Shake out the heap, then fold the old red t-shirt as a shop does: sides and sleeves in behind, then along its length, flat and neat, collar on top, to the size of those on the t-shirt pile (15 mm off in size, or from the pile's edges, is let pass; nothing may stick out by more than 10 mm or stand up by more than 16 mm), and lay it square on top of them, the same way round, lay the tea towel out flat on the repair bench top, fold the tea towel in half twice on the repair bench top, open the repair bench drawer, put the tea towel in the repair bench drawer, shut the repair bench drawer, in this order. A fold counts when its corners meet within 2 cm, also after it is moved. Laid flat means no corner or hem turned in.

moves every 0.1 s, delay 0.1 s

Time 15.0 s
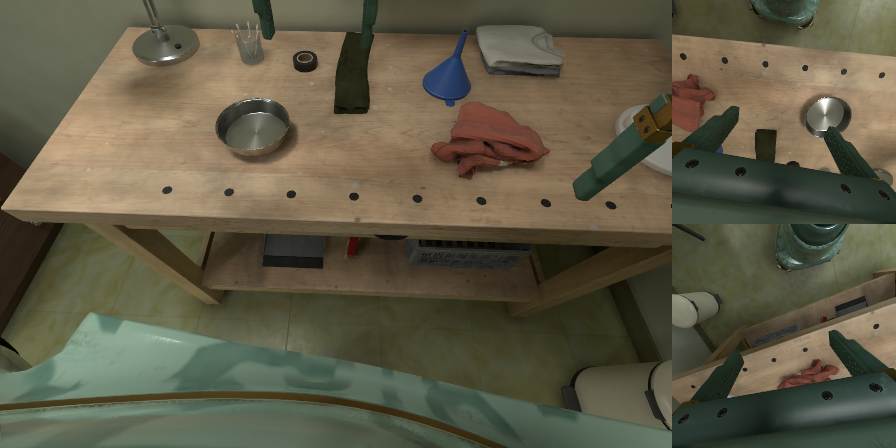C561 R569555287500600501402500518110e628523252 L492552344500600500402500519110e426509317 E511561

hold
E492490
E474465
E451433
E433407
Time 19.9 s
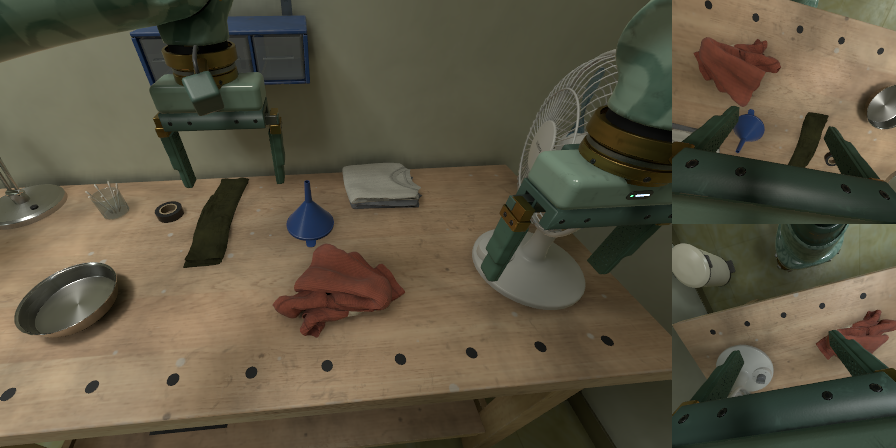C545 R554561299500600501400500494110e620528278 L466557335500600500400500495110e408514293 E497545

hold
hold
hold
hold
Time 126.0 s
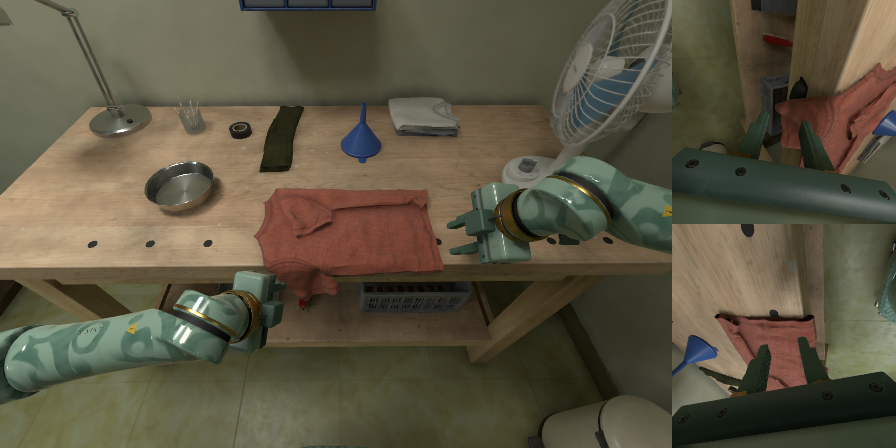C550 R549605330473587542501543410036e625553268 L472629312524580555513442580040e388587266 E500550

R500502490502499501500 L495504494497498486500
R500503491502499501497 L494503495497497486500
R500504491502499502500 L494503495496498485500
R500504492502499502500 L495503496496498485500
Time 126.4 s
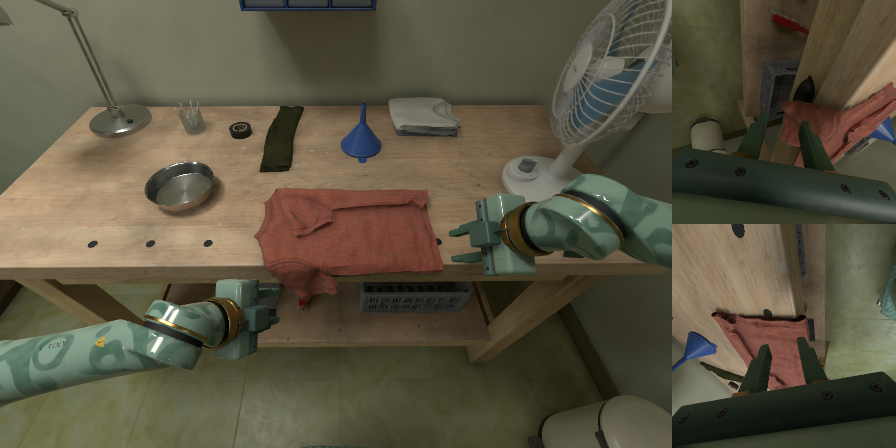C550 R549606327471585544501546411033e627554264 L470630309538577552498444583040e380583259 E500550

R500504492503499502500 L495503496497498486500
R500504493 L495504496497498486500
R500504493502499501500 L496504497496497486500
R499505494502499502500 L496503498496497485500
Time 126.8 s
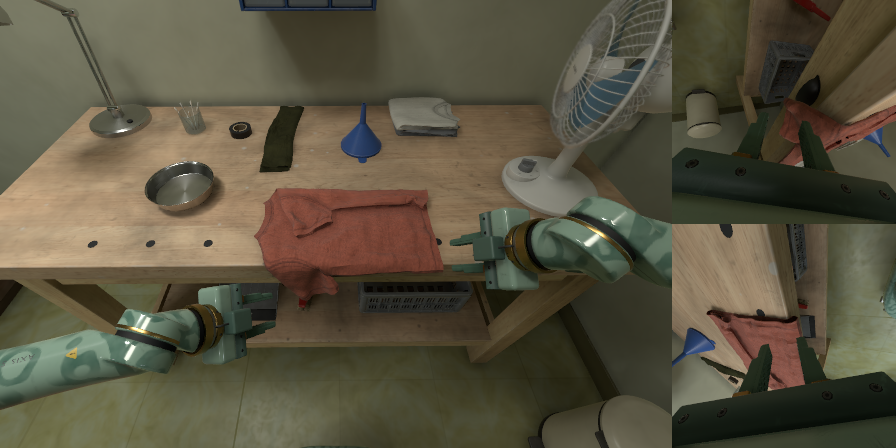C550 R550608324468582547500549413033e629554260 L467632308552570550484451586040e374578252 E500550

R499506494502499502500 L496503499497498485500
R499505495503499501500 L496503499497498486500
R499505495502499502500 L496503500497498486500
R499506495502499502500 L496503500496498486500
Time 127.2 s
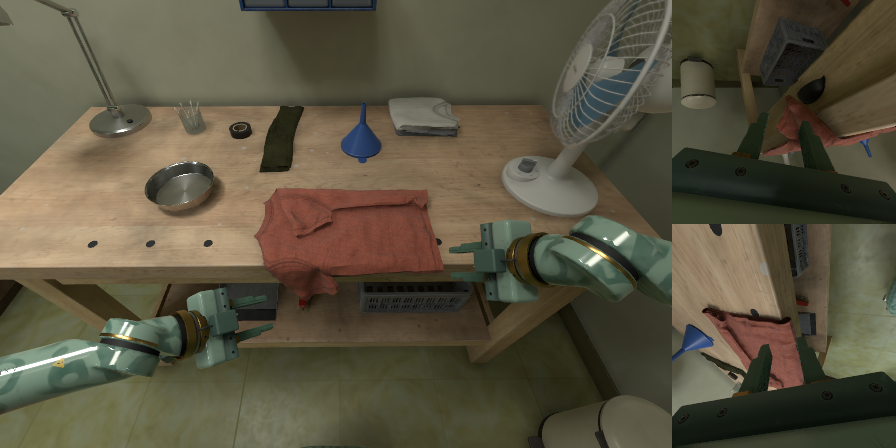C550 R549610321465580549501553415033e630555257 L466633307564560548471461587040e371576247 E500550

R499507496502499501500 L496503501496498486500
R498508496502499501500 L496503501497497486500
R498508496502500502500 L496503502497497485500
R498508496503500502497 L496503502497498485500
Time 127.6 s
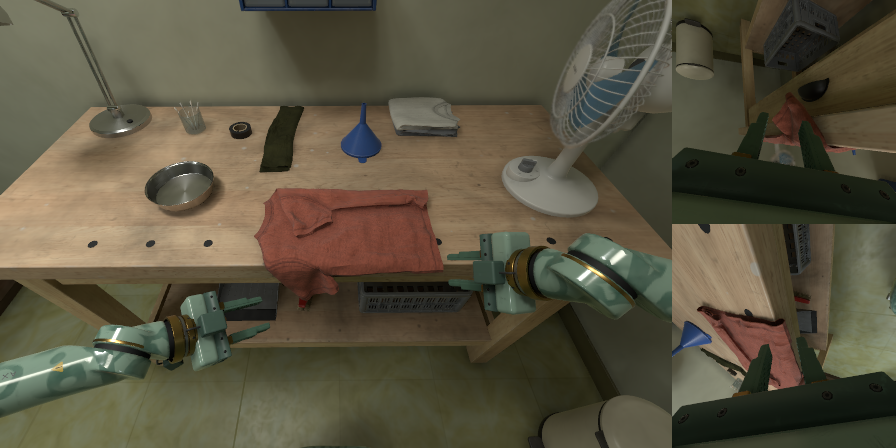C550 R549613320463578551501555417033e630556255 L464635308574547548461473588040e370575244 E500550

R498509497503499502500 L496503502497498486500
R497509497502499502500 L496503503496497486500
R496509497502499501500e498512494 L497503503496497486500
R496509497502499501500e497520489 L497503504497498486500
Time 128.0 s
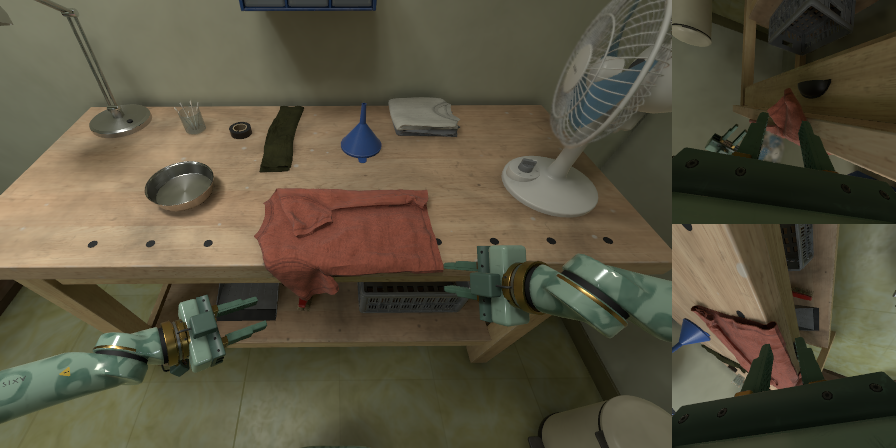C550 R548617318460574554499558419030e630558253 L462636309581533549453487587040e371577244 E500550

R497508498502499501500e497522486 L497502504498498489500
R499506499e497518488 L498502503498499492500
R500503500e498510493
hold
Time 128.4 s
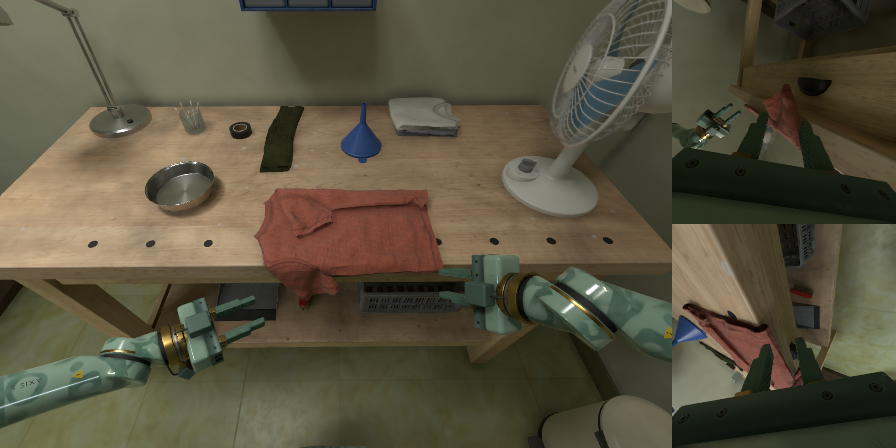C550 R546621318458572555500560420030e629566248 L461638311584521550449499586040e373580245 E500550

L500500500500500500500
hold
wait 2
R499501501 L502502503500499500500
R499502503501500501503 L505505508500499499503
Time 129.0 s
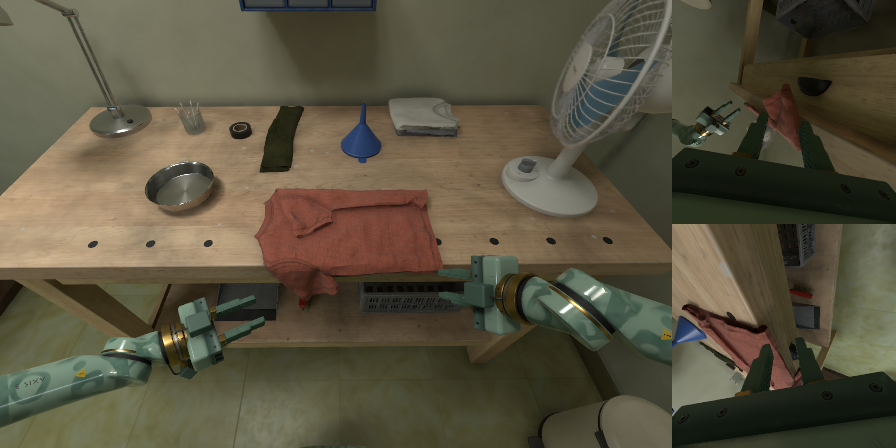C550 R546621318458572555500560420030e629567248 L461638311584520550449500586040e373580246 E500550

R499503506 L508509514500499499500
R499504507500499500500 L511510517501498499500
R499504507 L512510517501498499500
R499503507 L511509514501498499505
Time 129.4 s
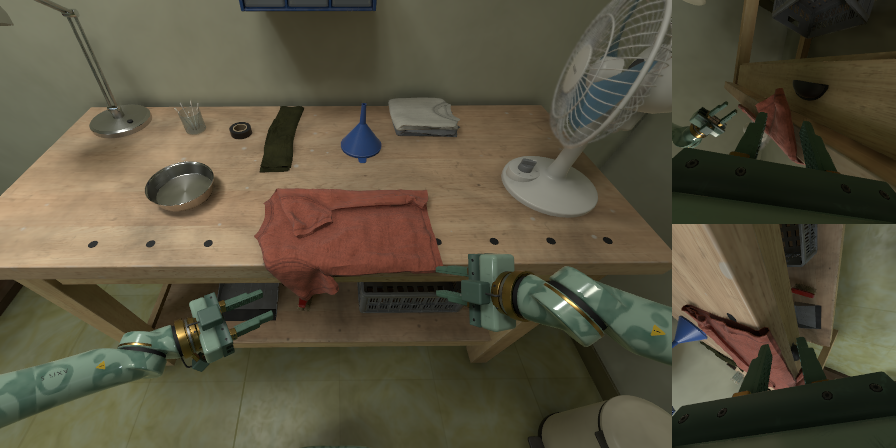C550 R546623320458572555500561421033e628569249 L464641316584519552448500585043e377585249 E500550

R499502507 L511507511500498499500
R499501506 L512506508500498499500
R499501506 L513503505
R499501507 L513502502
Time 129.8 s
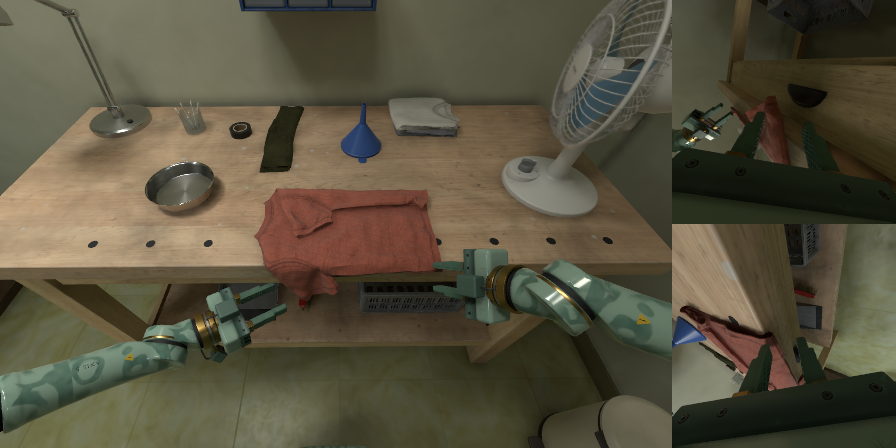C550 R545624323457572555500561421033e627570251 L469645322583517554445500584048e383590252 E500550

R499500506 L513501500
R500499506 L513501500
R500500506 L514501500
R500500506 L514501500
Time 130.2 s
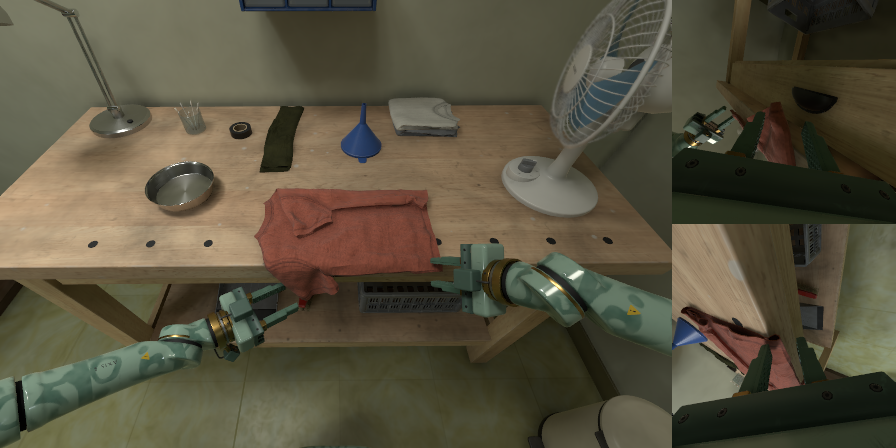C550 R545624326458572555500561421033e626571252 L475645322582516554445500584048e387594252 E500550

R499500505 L514500500
R499499505 L514500500500500500497
R500500504 L512500500
R500500503 L508500500
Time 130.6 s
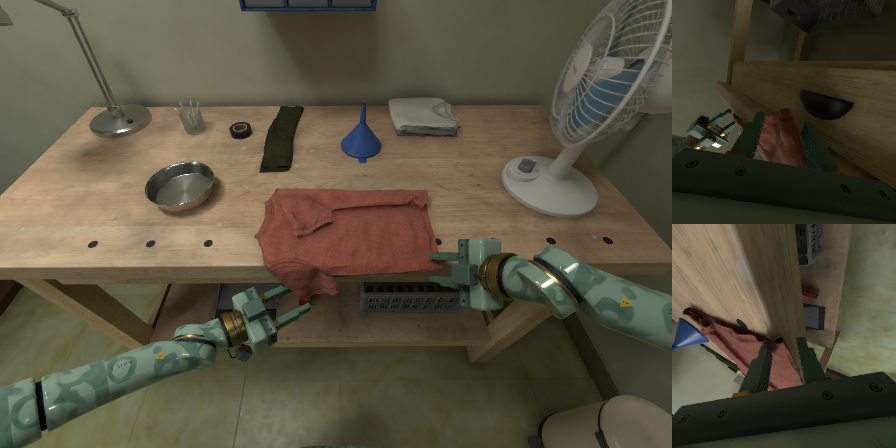C550 R545624329458572555500561421033e625572254 L481646322583517554445500584045e390597253 E500550

hold
hold
hold
hold
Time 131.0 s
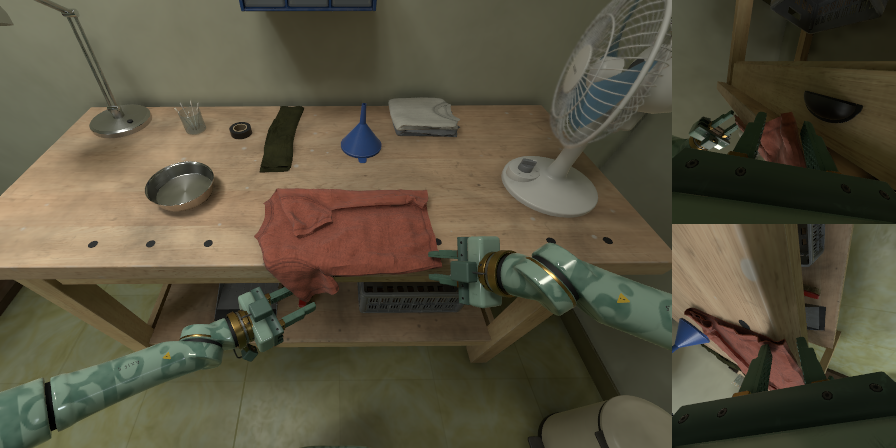C550 R545624329458572555500561421033e624573254 L483646322582517554445500584045e392598253 E500550

hold
hold
R500500499
hold
R500499499
hold
R500499500500500500496 L500500500500500500493
R500500500 L501500500
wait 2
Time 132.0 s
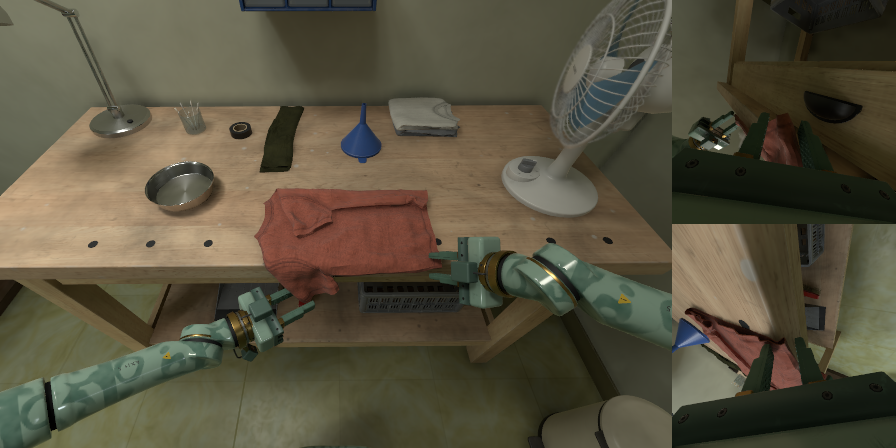C550 R545624329458572555500561421029e625572254 L483646322582517554445500584038e392598253 E500550

R500500499501500500494 L500499499500500500493
hold
hold
L501500500
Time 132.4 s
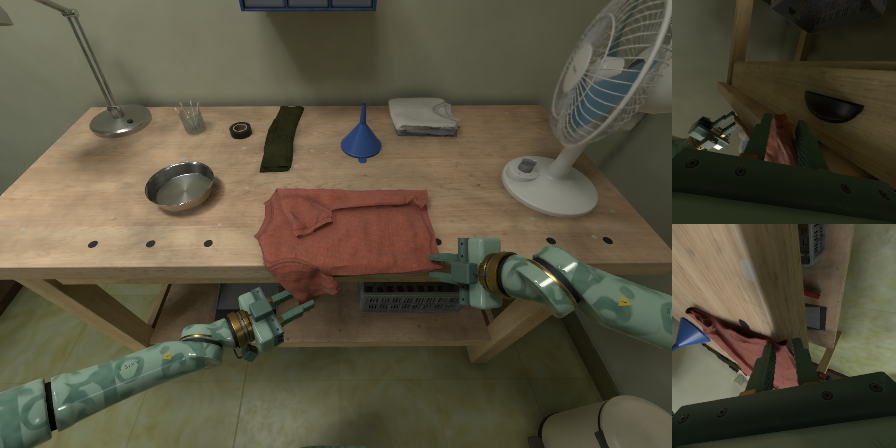C550 R545624329458571556500562421023e625573254 L484646322582517554445500584031e392598253 E500550

R500500500499500500494 L501500500500500500490
L501500500500500500490
R500502499499500500497
hold
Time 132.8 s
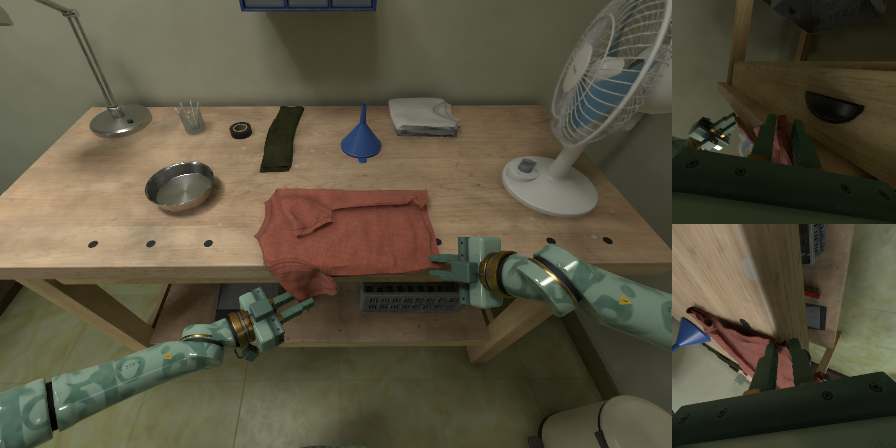C550 R545624329457571556500561421018e625572254 L484646322582517554445500584021e392598253 E500550

R500502499499500500494 L500499500500500500490
L500499500500500500490
L501500500500500500504
hold
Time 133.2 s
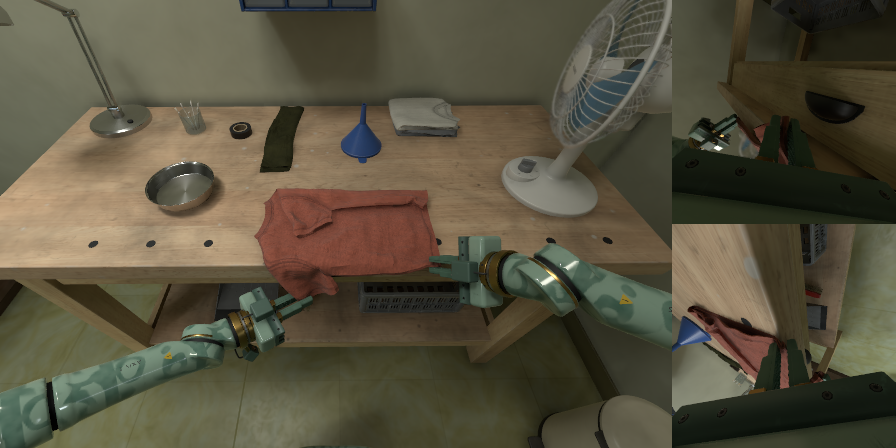C550 R545623330457571556500562421010e625572254 L484646322582517554445500584011e392598253 E500550

hold
hold
R500504499499500500504
L500499500
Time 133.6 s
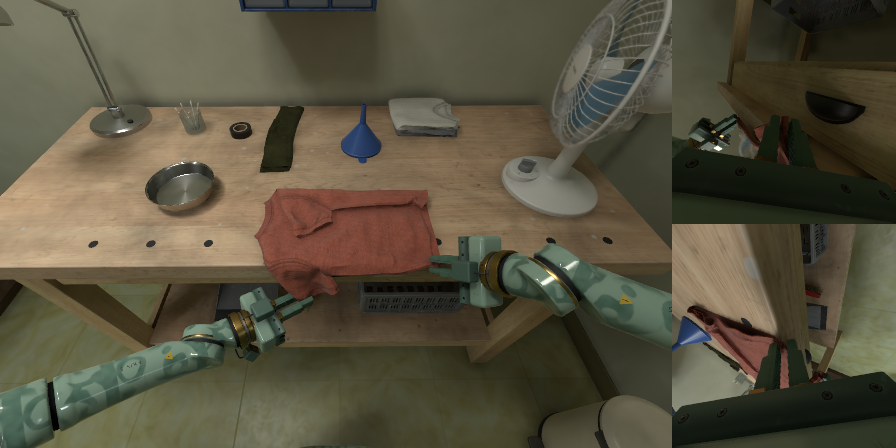C550 R545623330457571556500562421010e625572254 L484646322582517554445500584015e392598253 E500550

R500503499499500500496
hold
R500501499500500500500
hold
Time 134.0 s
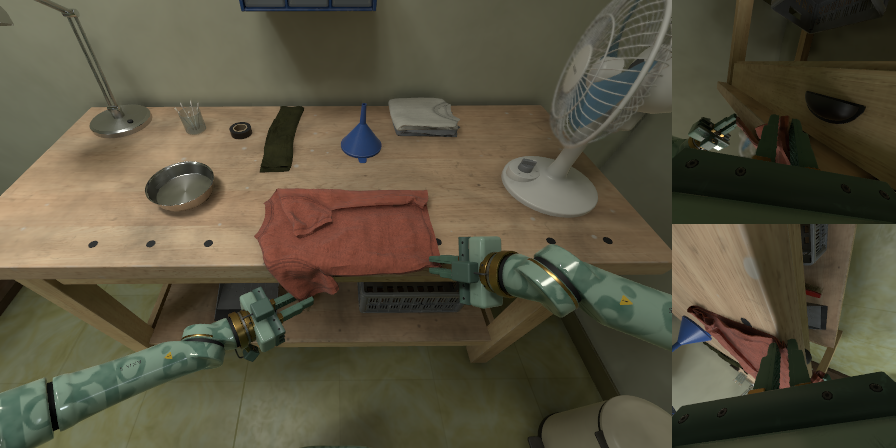C550 R545623329457571556500562422011e625572254 L484646322582517554445500584015e392598253 E500550

hold
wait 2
R500501500499500500503
R500501500499500500495 L500500500500500500492
R500501500499500500493 L501500500500500500492
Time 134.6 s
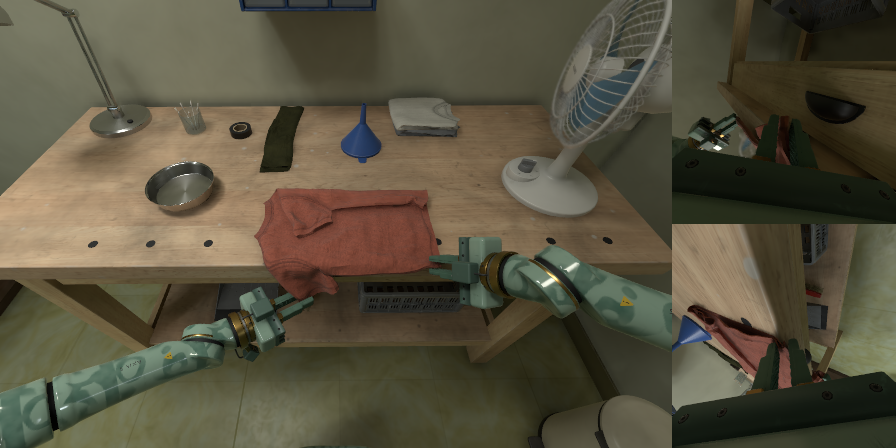C550 R545623329457570556500562422012e625572254 L484646322582517554445500584015e392598253 E500550

hold
R500504500 L502500501500500500495
hold
L501500501
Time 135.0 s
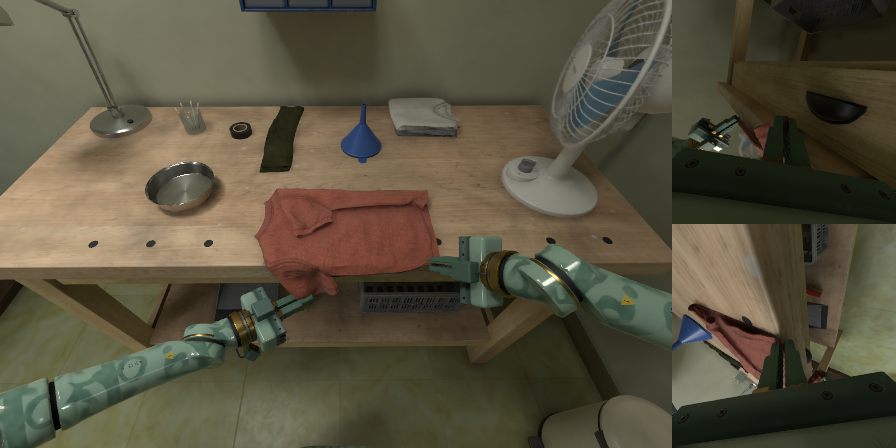C550 R545623330457570556500563422005e625572254 L485646323583516554445500584002e392598253 E500550

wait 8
L500500501
hold
hold
hold
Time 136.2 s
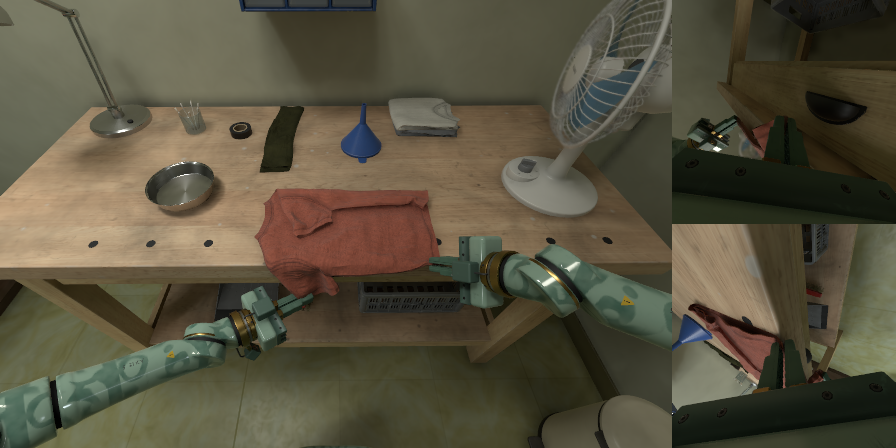C550 R545623330457570556500563422005e625572254 L485646323583516554445500584002e393598253 E500550

L500497496498500500500
L499494491495500500500
R500503499 L498491486493500499500
L498488482491501498500
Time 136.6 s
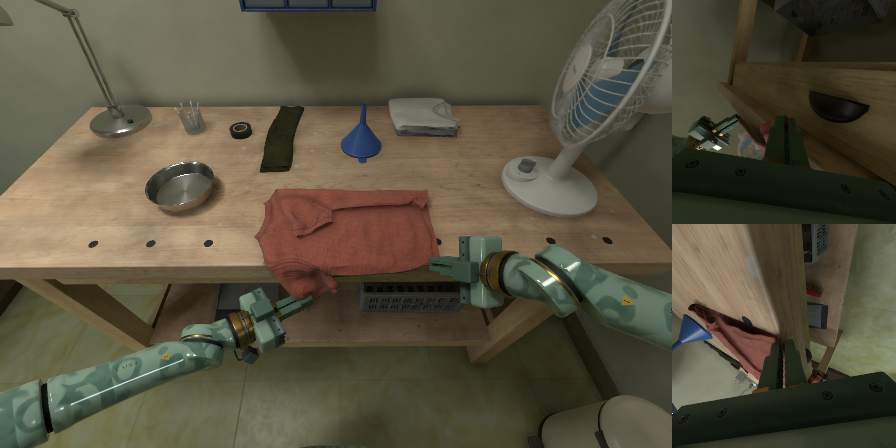C550 R545623330457570556500563422005e625572254 L484644321582519553445504583002e391597252 E500550

L498487482490501499500
R500502499 L499486483490501499500
L499486485490501498500
R500501500 L499486488490501498500
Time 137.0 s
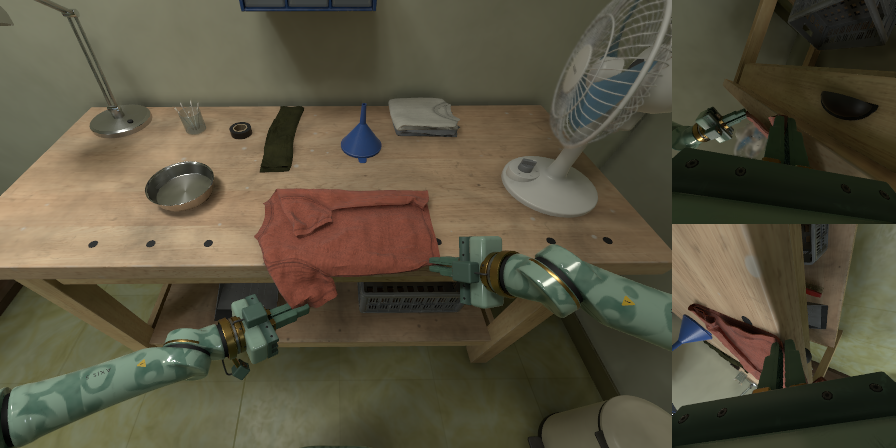C550 R545623329457570556500562422005e625572254 L484638313583525549446518582002e385593249 E500550

L499486492490500499500
R500501499 L499485494489500499500
R500500499 L499485496487499498500
L499486498486497498500
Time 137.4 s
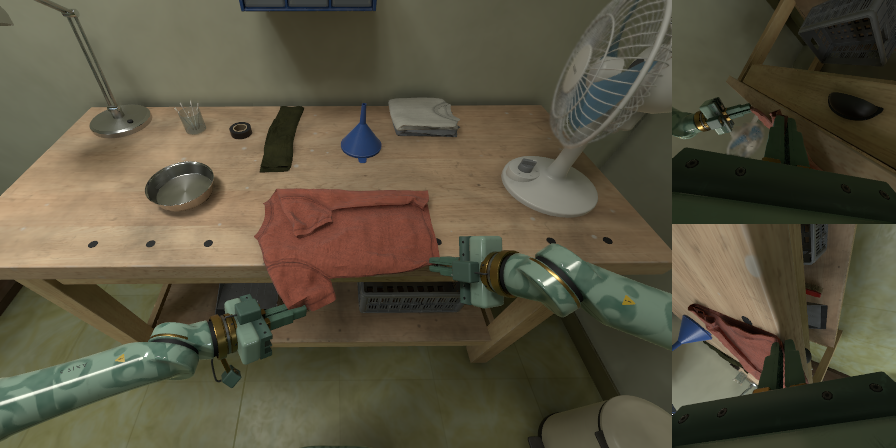C550 R545622329457571556500562422005e625572254 L483632309584531545447532578002e380588249 E500550

R500500500499501499495 L499485499485496498500
L499485498484497497500
R500499500499500500500 L499485498484497497500
R500499501498500500500 L499485499485497498500
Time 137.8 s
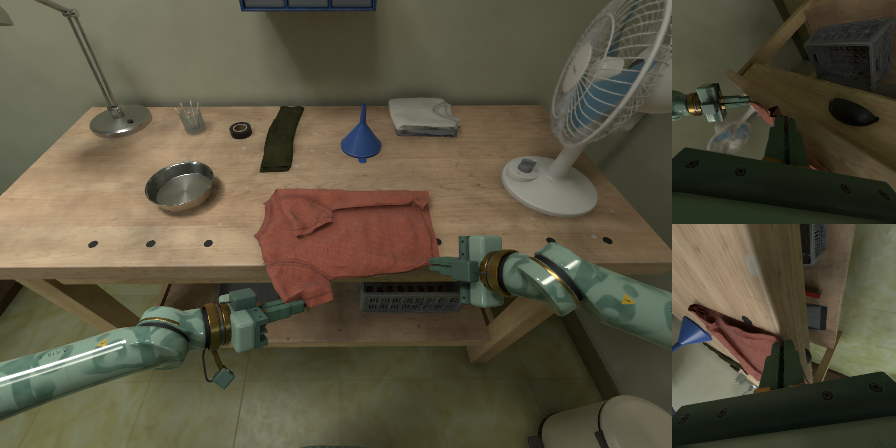C550 R545622329458571556500561421003e625572254 L482626309583538541445551566002e377584251 E500550

L500484499485496498500
R500499500 L500485499485496498500
R500498500498501500500 L499485500485496498500
R500498500495501500500 L499485501485495498500
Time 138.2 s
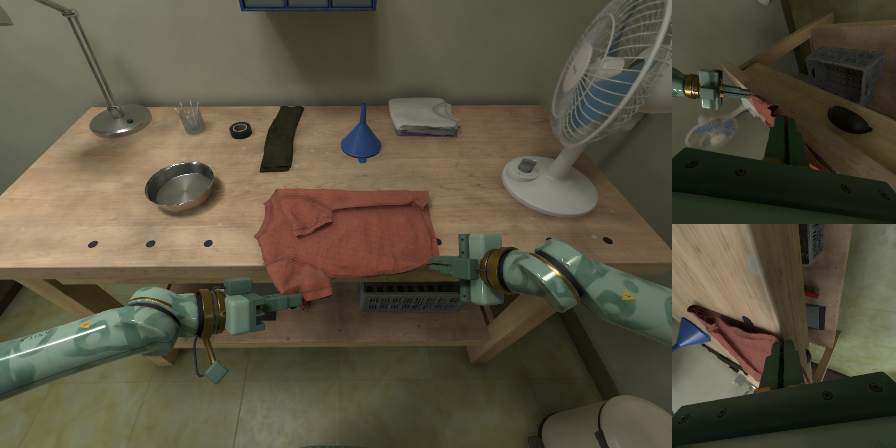C550 R545622329458573554500560420003e625572255 L482619308582545536443566549002e376581252 E500550

R500498501494500500500 L499485502485494499500
R501497501493500500500 L499485504485494499500
R501496501493500500500 L500485506485494499500
R501496502493500500500 L500484508485494500500
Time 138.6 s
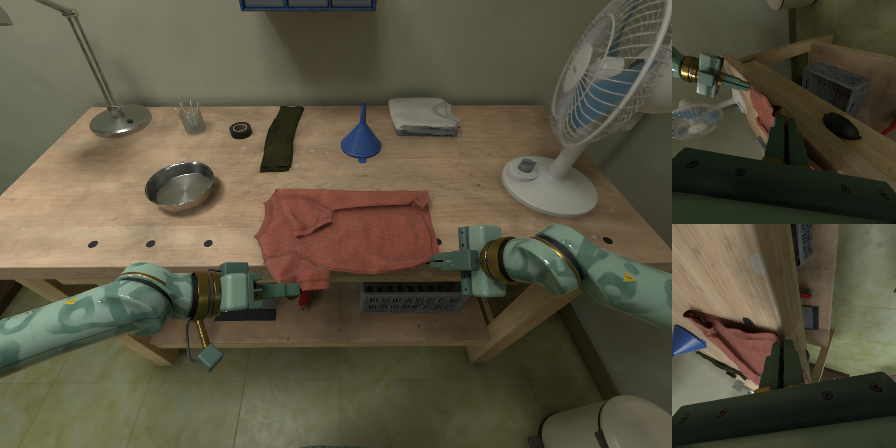C550 R545621330458577548499552415003e624571257 L482613310580551532441576527002e375578255 E500550

R500497503493500500500 L500484509485494500500
R500496503493500500500 L499485511485494499500
R500496503493500500500 L499486512486494499500
R500495503493500500500 L500487512486494499500
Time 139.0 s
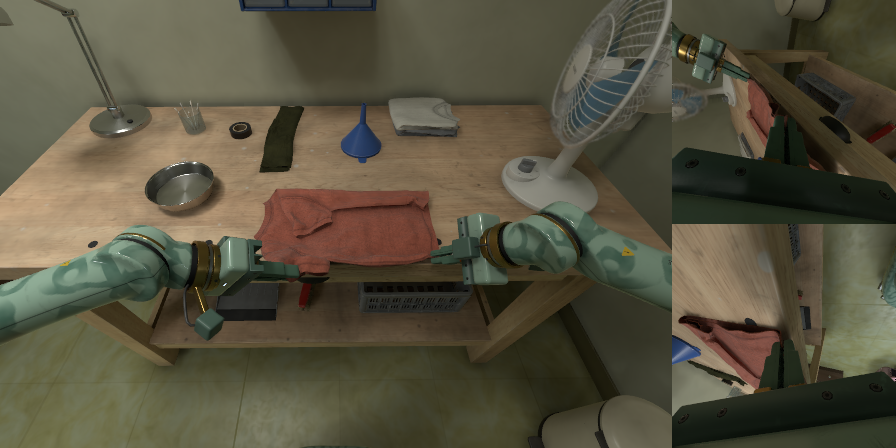C550 R545619331458582539499543410003e623570261 L481606314578557526440580504002e376575261 E500550

R501496503493500500500 L500488512485494499500
R501496503493500500500 L499489512485494500500
R500497504492500500500 L500490512486493500500
R500497504492500500500 L500490513486491500500
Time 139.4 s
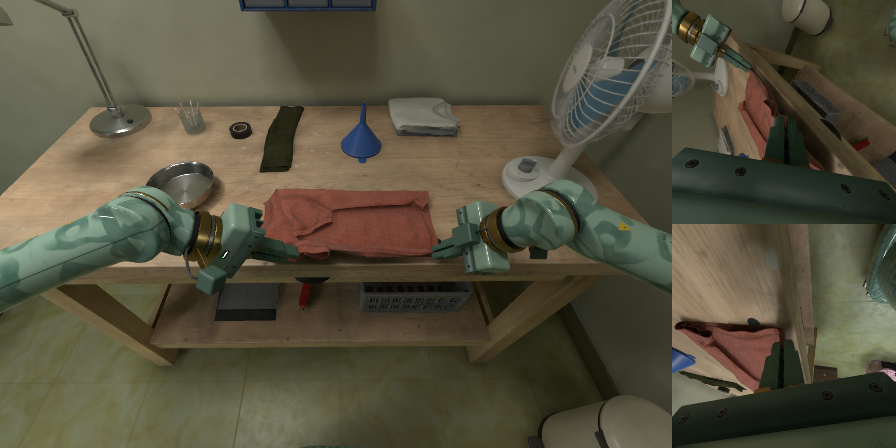C550 R545618332458586530500533406003e621569265 L481601319576562520441578481002e378572268 E500550

R501497505492500500500 L499491515487491501500
R501497505491500500500 L500491517487491501500
R501498506491501500500 L500492518487491501500
R500498506492500500500 L500492519487491501500
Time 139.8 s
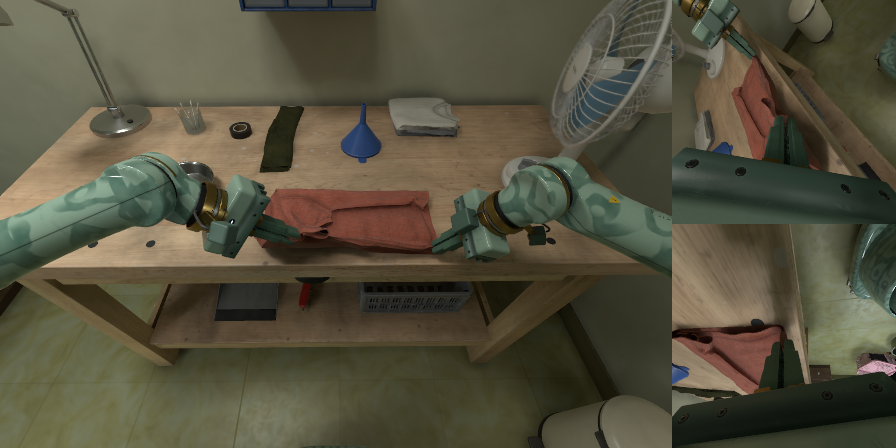C550 R545616335458589518500520402003e619568270 L481598326573567517445571457002e381569275 E500550

R500498506492500500500 L500492519487490501500
R500497506491500500500 L500493519487490500500
R501498506491500500500 L500495519487491500500
R501499506492500499500 L500497519488491501500
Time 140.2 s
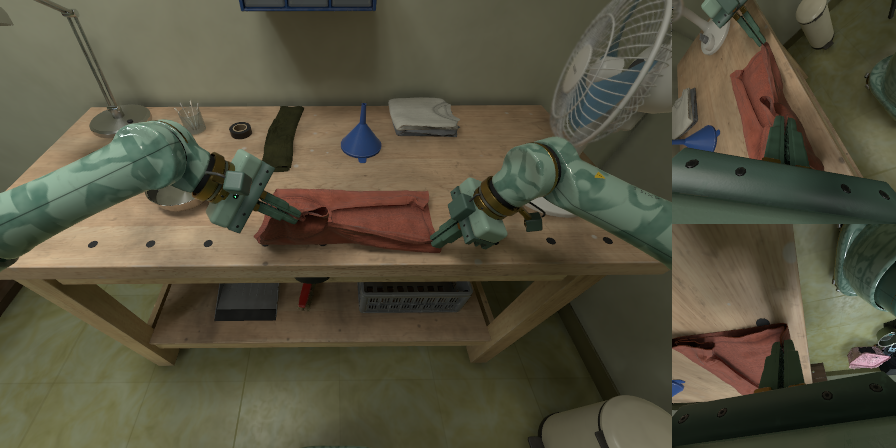C550 R545616337457590507500507400003e615567276 L481595335570570513452560436002e385566282 E500550

R500499505493500499500 L500499519490492501500
R500499505494500500500 L500500518491493501500
R500500504495500500500 L500502518493494501500
R500500504496500499500 L500505518495495500500
